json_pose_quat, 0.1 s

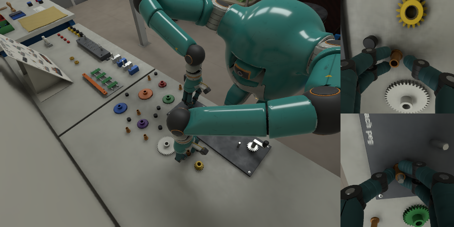R 389 -78 33, 7 2 -100, 99 11 8, 2, tips 0 -10 146, 12 9 147, -12 9 147. L 563 82 24, -11 -3 -99, 97 19 -11, 17, tips 0 17 145, 12 -16 147, -12 -16 147. Base. Camera 743 302 639, -32 -52 -79, -77 62 -10
{"right": {"position": [0.389, -0.078, 0.033], "rotation": [0.020, 0.666, 0.745, 0.032], "gripper": 0.002, "thumb": [0.000, -0.010, 0.146], "index": [0.012, 0.009, 0.147], "middle": [-0.012, 0.009, 0.147]}, "left": {"position": [0.563, 0.082, 0.024], "rotation": [0.034, -0.634, -0.772, 0.044], "gripper": 0.017, "thumb": [0.000, 0.017, 0.145], "index": [0.012, -0.016, 0.147], "middle": [-0.012, -0.016, 0.147]}, "base": [0.000, 0.000, 0.000]}

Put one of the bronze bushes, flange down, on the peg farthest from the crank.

{"right": {"gripper": 0.003, "thumb": [0.000, -0.012, 0.146], "middle": [-0.012, 0.010, 0.147]}, "left": {"gripper": 0.006, "thumb": [0.000, 0.012, 0.145], "index": [0.012, -0.012, 0.147], "middle": [-0.012, -0.012, 0.147]}}
